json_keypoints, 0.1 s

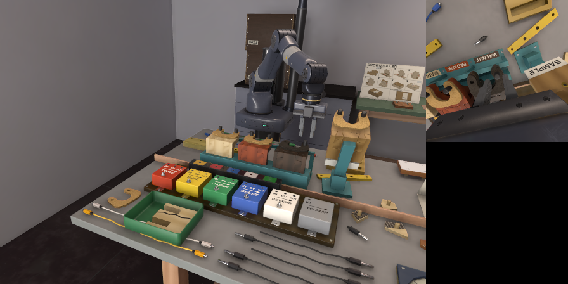R 553 363 189, 0 1 -100, -3 100 1, 28. Base. Camera 1633 533 578, -82 -43 -38, -47 88 1
{"arm": {"points": [553.6, 362.2, 308.9, 553.9, 339.1, 188.8, 552.2, 386.7, 189.1]}, "base": [0.0, 0.0, 0.000]}

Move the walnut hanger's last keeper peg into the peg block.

{"arm": {"points": [553.7, 362.0, 304.9, 554.0, 339.0, 184.8, 552.3, 386.6, 185.1]}, "base": [0.0, 0.1, 0.000]}
